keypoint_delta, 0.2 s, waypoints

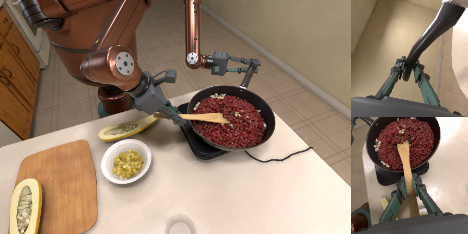R 3 449 390, 51 84 17, 31 0 -95, 18. L 341 477 708, 98 -1 -21, 1 100 2, 25. Camera 1548, -1 75 66, 100 1 0

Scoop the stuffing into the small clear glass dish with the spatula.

R492514499523487487512487520 L500500500499476499500525500
